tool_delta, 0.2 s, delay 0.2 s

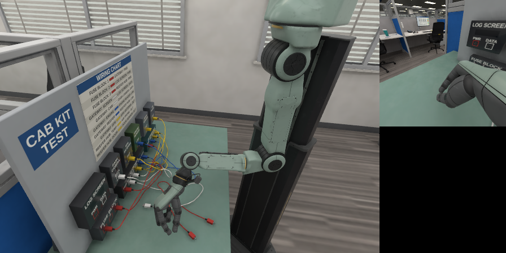R -41 731 444, 21 82 -53, -93 0 -36, 0, tips 19 45 149, 22 67 150, 7 53 90, -13 48 80. Base. Camera 816, 2 53 85, 100 -4 0

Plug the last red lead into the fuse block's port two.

R469466502516500477515t500487500i498513500m500500500r500500500 B500500500
